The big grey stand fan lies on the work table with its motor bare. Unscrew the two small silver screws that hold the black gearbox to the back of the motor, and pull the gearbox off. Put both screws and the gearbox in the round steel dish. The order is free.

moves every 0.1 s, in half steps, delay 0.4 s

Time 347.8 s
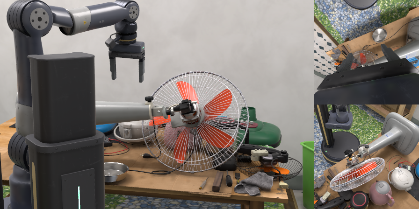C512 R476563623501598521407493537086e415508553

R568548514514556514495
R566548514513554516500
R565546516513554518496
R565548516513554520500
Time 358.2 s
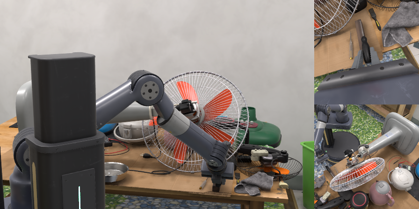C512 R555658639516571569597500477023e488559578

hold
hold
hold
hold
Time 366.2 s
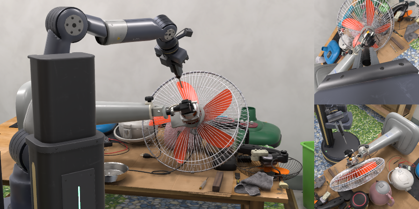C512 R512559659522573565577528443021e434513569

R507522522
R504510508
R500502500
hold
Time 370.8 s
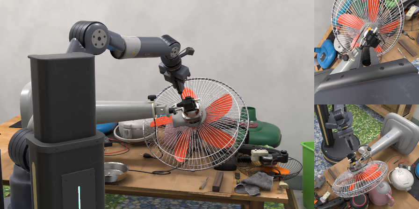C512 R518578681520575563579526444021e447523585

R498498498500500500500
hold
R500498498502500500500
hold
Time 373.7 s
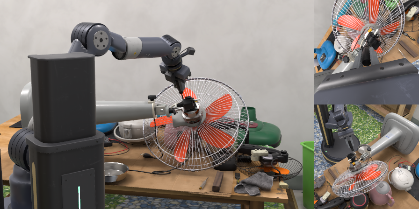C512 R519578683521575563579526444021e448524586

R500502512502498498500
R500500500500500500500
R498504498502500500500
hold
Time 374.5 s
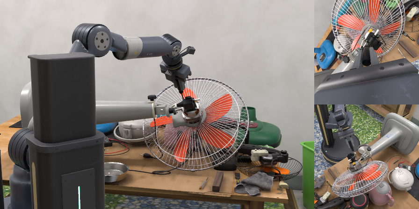C512 R519577683520575563579526444021e448524587

R496506492510506504500
hold
hold
R498498500500502500500
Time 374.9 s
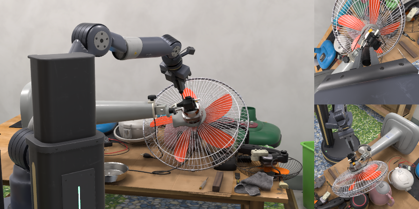C512 R519578683521574564578527444021e448524586

hold
hold
hold
R500498498
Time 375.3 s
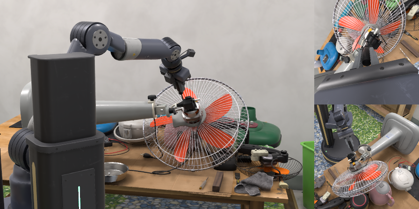C512 R518578682521572566577529443021e447523585

hold
hold
hold
hold
R500506504
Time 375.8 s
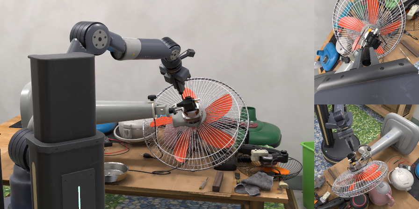C512 R519578682521572566577529443021e447523585

R500512508
R500514510
R500514510498498502500
hold
R500514508
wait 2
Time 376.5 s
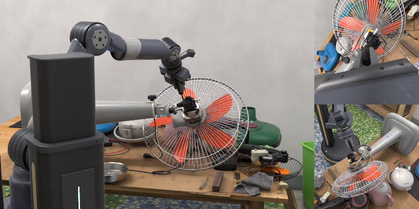C512 R519578682522572566577529443021e447523585

hold
R500518512
R502520514496494498500
R502520512489470474500
R502512504480442447500
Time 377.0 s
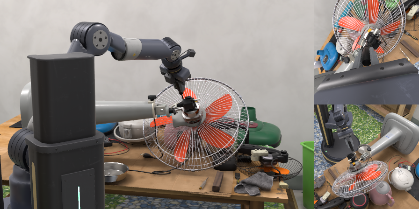C512 R519578682521572566577530443021e447523585

R500510498474428433500
R502510498474432435500
R502510498481458459500
R502510498490486486500
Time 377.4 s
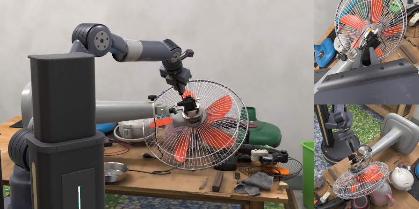C512 R519580684520571567592510461021e448524587

hold
hold
R502508496498514510500
R502506494501526522500
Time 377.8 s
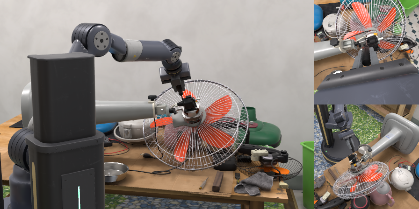C512 R519580684520571567597478493021e448524586

R502502494503532526500
R502500492503532528500
R502498490503532528500
R502496490505532526500
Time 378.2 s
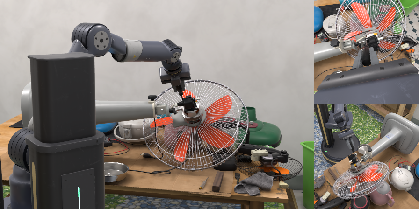C512 R519580684521571567598486485021e448524586

R500496490505532526500
R500496490505530526500
R500496492505530526500
R500494492505530526500
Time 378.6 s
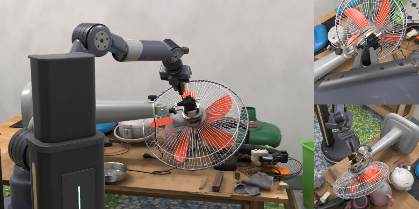C512 R519579684520571567593508463021e448524586

R498492490501518516500
R496490486
R496490486498502500500
R496490486
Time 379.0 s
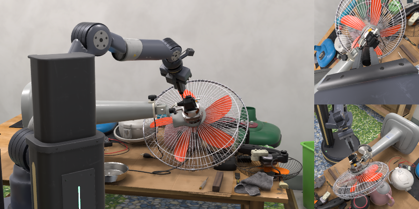C512 R519578683520572567579528446021e448523585

hold
hold
R500500498
hold
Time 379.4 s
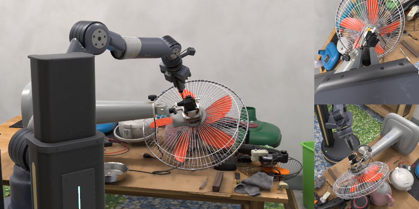C512 R518576681521572566577530444021e446522584

hold
hold
hold
hold
R498498502498500500500
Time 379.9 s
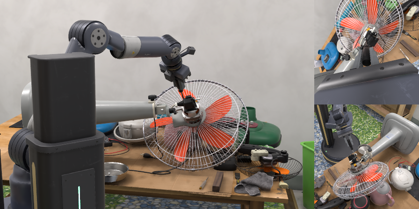C512 R518576680521572566577530444021e446522583

R498496506494498498500
R498494512492494496500
R499494516492492496500
R499500518494494498500
R501508516496496498500
R502508512
R502508506
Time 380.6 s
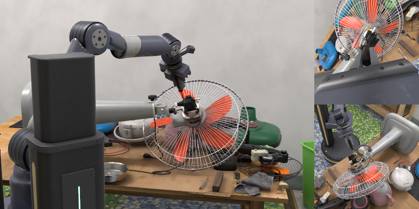C512 R518575682520574564579526445021e448524586

hold
hold
hold
hold
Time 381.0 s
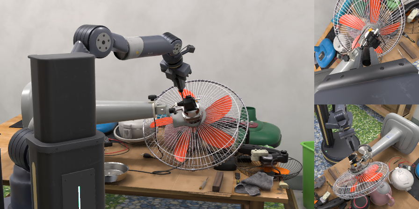C512 R519577685519576562581524446021e449526589

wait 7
R498500498
hold
hold
hold
R500500502
R500504502
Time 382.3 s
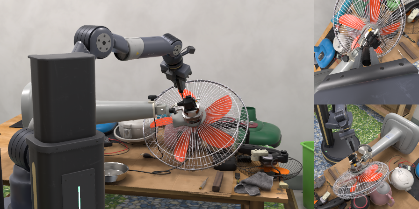C512 R519577685519576562581524446021e449526589

hold
R498500500
hold
hold
hold
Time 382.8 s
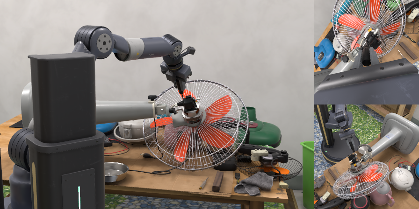C512 R519578686519576562581524446021e449526589

hold
R498498500
hold
R500498500
hold
hold
R498498500500500498500
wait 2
R500506504
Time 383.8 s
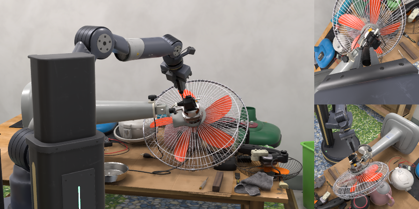C512 R519578686519576562581524446021e449526589

R500514508
R500516508
hold
R502514508498500502500
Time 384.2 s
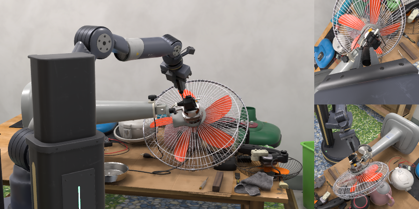C512 R519578686520576562581523446021e449526589

hold
hold
R500516508
hold
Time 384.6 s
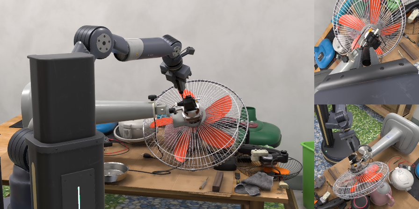C512 R519578686520576562581523446021e449526589

hold
R502518510
R502522512496494498500
R502522512489468476500
R502524512482438449500
R502524512478424437500
R502522512478428441500
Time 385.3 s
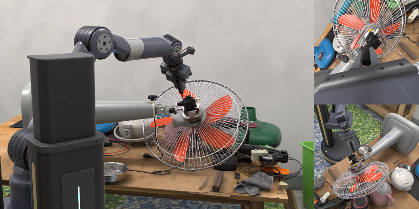C512 R519578686520576562581523446021e450527590

R502522512485452461500
hold
hold
hold
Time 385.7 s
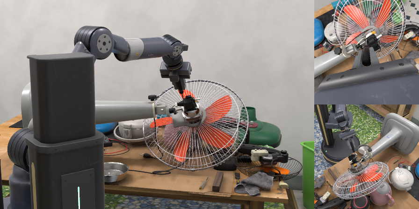C512 R519578686521576562598486485021e449526590

R502526514
R501530516494492494500
R501530516487464472500
R501532516482440453500
R501530516485454463500
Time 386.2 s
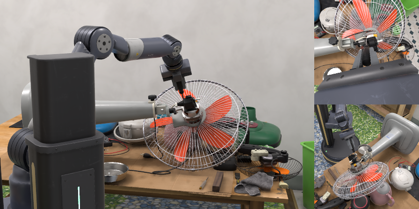C512 R519578686521576562597475499021e449526590

hold
hold
R501530516
hold
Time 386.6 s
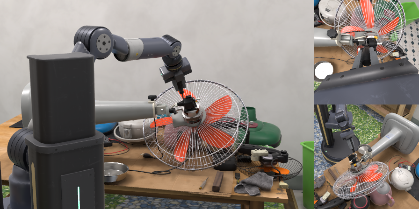C512 R519578686521575562586455524021e449526590

hold
R501532518
R501534518494492496500
R503534518489466476500
R503534520481444457500
R501534520485458465500
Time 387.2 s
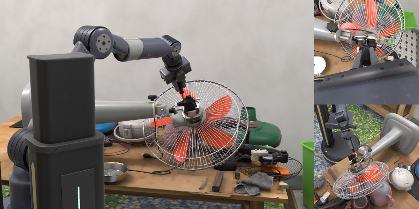C512 R519578686522575562584453527021e449526590

hold
hold
hold
hold
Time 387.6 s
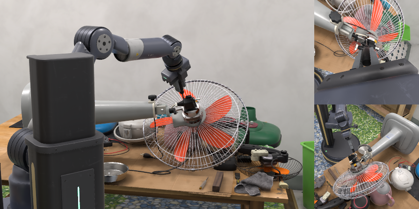C512 R520578686522575562562440551021e449526590

R501534518487462472500
R501534518478426441500
R501530518474412429500
R501526516474412429500
R502520514474412427500
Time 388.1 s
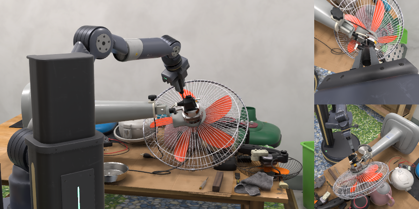C512 R520578686522575562550436559021e449526590

R502516512474410427500
R500512510474412427500
R500510508474412425500
R500508506474410425500
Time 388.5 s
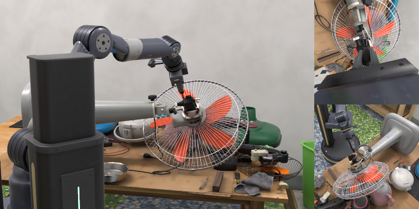C512 R520578686523574564468444576021e449526589

R500506506476412427500
R498506504476412425500
R498506504476412425500
R498506504474412427500
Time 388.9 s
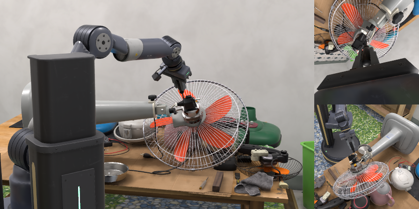C512 R520578686521574564409490541021e449526589

R498506504474414427500
R498506504476414427500
R498506502476412427500
R500506502474412427500
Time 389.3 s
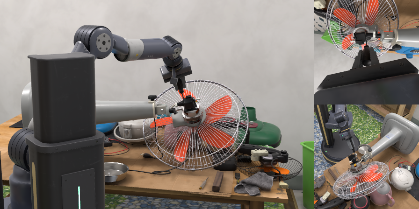C512 R519578686520574565414544476021e449526589

R500506502474412425500
R498508502476414427500
R498508502478418431500
R500506502485450457500
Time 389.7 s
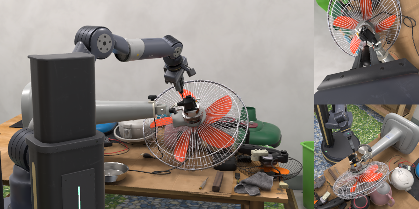C512 R519578686519575564479566428021e450526589

R500506502495480484500
hold
hold
R498498498
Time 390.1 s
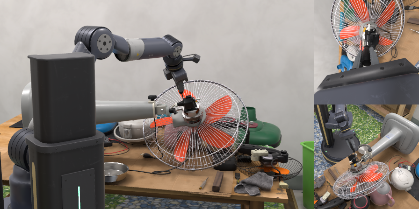C512 R519578686519575563547549427021e450526589

R496492494500506506500
R496486490509538530500
R496484490520572559500
R496490492526586573500
R498496496526588575500
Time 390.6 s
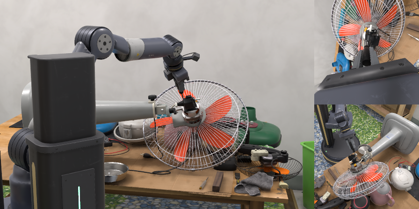C512 R519578686519575563548549427021e449526589

R500498500524588575500
R498498500523590577500
R498498500524588575500
R500498500526590575500
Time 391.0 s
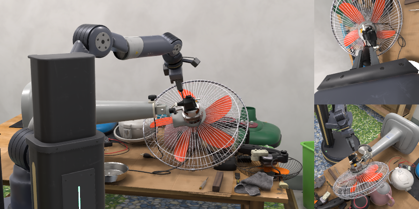C512 R519576684519575564483567427021e448525587

R500498500526590575500
R500498498526588575500
R500498498526590575500
R500498498526590575500
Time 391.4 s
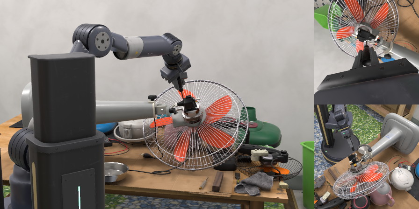C512 R519576685520574564414545475021e448525587

R498498498524588575500
R498500498525588577500
R498500498526588575500
R500500498525592577500
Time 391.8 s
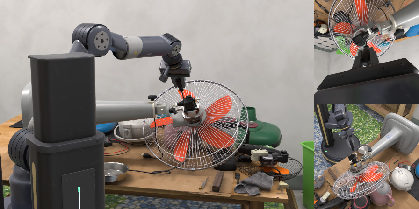C512 R519576684522573564410490542021e448524587

R498498498524588573500
R498500498526590575500
R498498498526590575500
R498498500525590577500
